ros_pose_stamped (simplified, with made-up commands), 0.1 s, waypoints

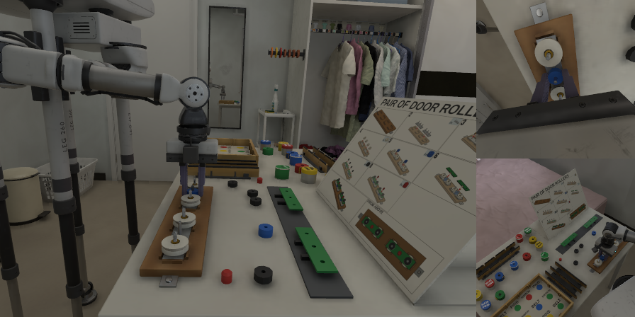R 554 -219 34, 0 -1 -100, 96 27 0, 26. Base. Camera 792 -794 274, -22 94 -25, 97 23 4
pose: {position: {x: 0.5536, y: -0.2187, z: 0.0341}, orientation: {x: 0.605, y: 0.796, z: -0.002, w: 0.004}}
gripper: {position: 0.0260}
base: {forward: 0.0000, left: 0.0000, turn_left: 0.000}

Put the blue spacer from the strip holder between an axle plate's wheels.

pose: {position: {x: 0.5536, y: -0.2184, z: 0.0338}, orientation: {x: 0.605, y: 0.796, z: -0.002, w: 0.003}}
gripper: {position: 0.0380}
base: {forward: 0.0007, left: 0.0001, turn_left: -0.001}
